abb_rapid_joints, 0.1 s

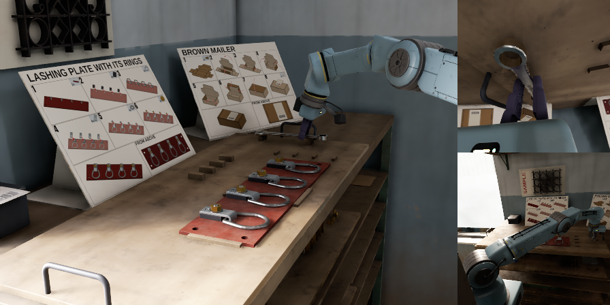R joints 45 74 11 28 -22 76 -60, 648 -498 864, 28 -3 -96, 8 100 -1, 16. Torso joints 493. Base. Camera 256 816 1187, 41 -87 -26, -91 -42 -2
MoveAbsJ [45.1,74.5,11.2,27.8,-22.3,76.4,-60.0], vmax, fine, tool0;
g_MoveTo 16.1;
Set_torso [493.2];
Set_base [0.0,0.0,0.0];

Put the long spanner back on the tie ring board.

MoveAbsJ [45.2,75.0,11.5,28.2,-21.8,74.7,-59.7], vmax, fine, tool0;
g_MoveTo 0.0;
